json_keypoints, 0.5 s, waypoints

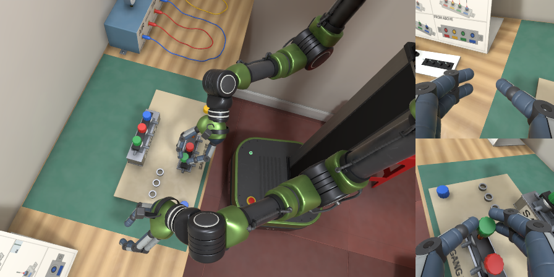R 512 178 91, 57 55 -62, 81 -52 28, 17, tips 0 -16 145, 12 14 146, -12 21 147. L 631 406 139, 72 25 -64, 14 -97 -21, 30, tips 0 24 146, 12 -23 146, -12 -23 147. Camera 519 484 880, -8 -42 -90, -99 -6 11
{"right": {"points": [444.0, 112.1, 165.0, 497.2, 187.2, 85.9, 526.7, 168.0, 96.0], "thumb": [0.0, -16.3, 144.9], "index": [11.5, 13.8, 145.5], "middle": [-11.5, 20.8, 146.7]}, "left": {"points": [544.4, 376.2, 216.6, 634.9, 381.6, 134.2, 627.8, 429.7, 144.5], "thumb": [0.0, 23.9, 145.6], "index": [11.5, -22.8, 146.2], "middle": [-11.5, -22.8, 146.7]}}

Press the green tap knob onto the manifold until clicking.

{"right": {"points": [441.1, 107.0, 161.8, 499.3, 178.6, 84.3, 516.9, 167.5, 90.3], "thumb": [0.0, -13.5, 143.6], "index": [11.5, 14.5, 145.5], "middle": [-11.5, 14.6, 144.8]}, "left": {"points": [544.6, 376.6, 216.5, 635.0, 382.1, 134.0, 628.0, 429.9, 144.3], "thumb": [0.0, 23.9, 145.1], "index": [11.5, -22.3, 146.3], "middle": [-11.5, -23.4, 146.7]}}
